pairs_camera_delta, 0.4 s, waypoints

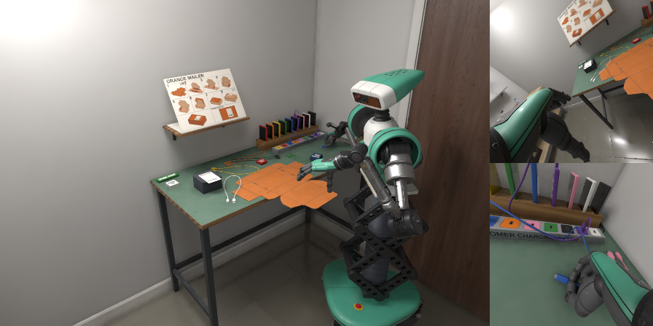R 549 -108 2357, -30 89 35, -13 -40 91, 0, tips 18 38 106, 19 54 108, 7 44 67, -10 41 60, -22 40 55. L 271 76 1337, -19 82 54, 83 43 -36, 96, tips 15 12 123, 21 -106 124, 4 -106 125, -13 -107 122, -28 -104 102. Base. Camera 1763, -4 -91 -42

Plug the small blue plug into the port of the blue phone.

R: position x=+0 y=+4 z=+1 rotation rx=-6.3 ry=-0.4 rz=+4.7 thumb thumb_x=+0 thumb_y=+1 thumb_z=-1 index index_x=+0 index_y=-1 index_z=-1 middle middle_x=+0 middle_y=+0 middle_z=+0 ring ring_x=+0 ring_y=+0 ring_z=+0 little little_x=+0 little_y=+0 little_z=+0 | L: position x=+0 y=+0 z=+0 | base forward=+0 left=+0 turn_left=+0.0
